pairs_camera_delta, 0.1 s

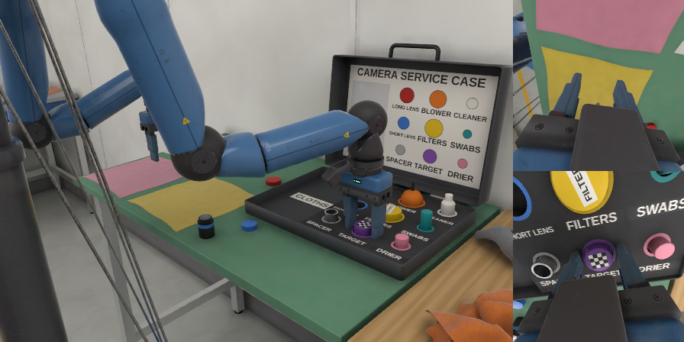R 220 113 948, 6 93 36, 67 23 -70, 54. L -251 -48 1263, 6 93 36, 74 -28 61, 51. Base. Camera 498, -6 -93 -36

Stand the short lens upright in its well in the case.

R: position x=+0 y=-4 z=-2 | L: position x=+0 y=+0 z=+0 | base forward=+0 left=+0 turn_left=+0.0
